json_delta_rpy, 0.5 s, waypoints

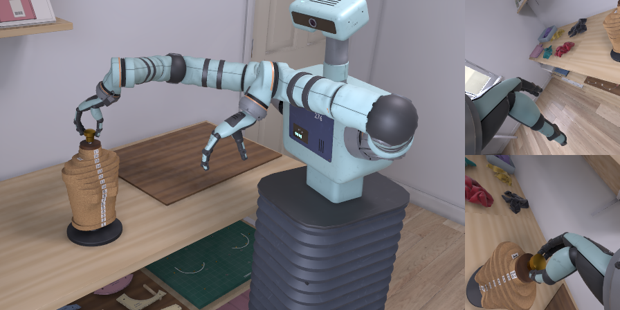R 602 -313 1078, 0 1 -100, 69 -73 -1, 30, tips 12 18 104, 18 61 105, 3 61 105. L 431 120 1155, 0 0 -100, -100 0 0, 81, tips 13 10 103, 18 -89 104, 3 -90 105. Base. Camera 984 1028 1668, -48 -77 -42, -86 51 6

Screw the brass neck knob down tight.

{"right": {"position": {"x": -0.1, "y": -1.6, "z": 1.0}, "rotation": {"roll": -0.1, "pitch": -0.6, "yaw": 59.5}, "grip": 0.43, "thumb": {"thumb_x": 0.1, "thumb_y": -3.1, "thumb_z": 0.0}, "index": {"index_x": 0.0, "index_y": 1.3, "index_z": 0.0}, "middle": {"middle_x": 0.0, "middle_y": 2.2, "middle_z": 0.0}}, "left": {"position": {"x": -0.3, "y": -1.2, "z": 0.5}, "rotation": {"roll": 0.1, "pitch": 0.0, "yaw": 0.0}}, "base": {"forward": 0.1, "left": 0.0, "turn_left": 0.0}}
